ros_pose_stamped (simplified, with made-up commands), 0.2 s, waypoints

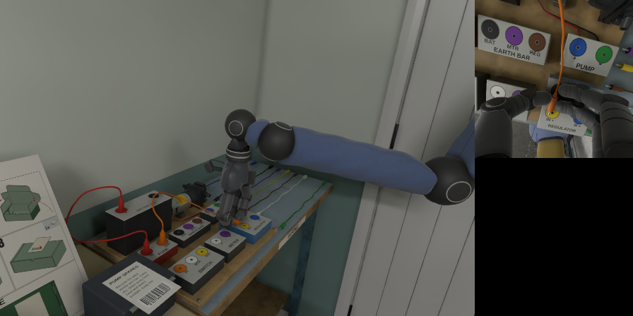R 842 -189 863, 1 0 -100, -21 -98 0, 8, tips 0 -15 158, 15 16 159, -15 13 159. Base. Camera 742 553 1304, 13 -94 -33, -98 -16 8
pose: {position: {x: 0.8417, y: -0.1894, z: 0.8634}, orientation: {x: 0.994, y: -0.107, z: 0.003, w: 0.000}}
gripper: {position: 0.0078}
thumb: {thumb_x: 0.0000, thumb_y: -0.0155, thumb_z: 0.1578}
index: {index_x: 0.0152, index_y: 0.0165, index_z: 0.1593}
middle: {middle_x: -0.0152, middle_y: 0.0132, middle_z: 0.1592}
base: {forward: 0.0000, left: 0.0000, turn_left: 0.000}

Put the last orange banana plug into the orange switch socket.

pose: {position: {x: 0.8412, y: -0.1894, z: 0.8614}, orientation: {x: 0.994, y: -0.107, z: 0.003, w: 0.000}}
gripper: {position: 0.0000}
thumb: {thumb_x: 0.0000, thumb_y: -0.0095, thumb_z: 0.1548}
index: {index_x: 0.0152, index_y: 0.0106, index_z: 0.1568}
middle: {middle_x: -0.0152, middle_y: 0.0082, middle_z: 0.1572}
base: {forward: 0.0000, left: 0.0001, turn_left: 0.001}
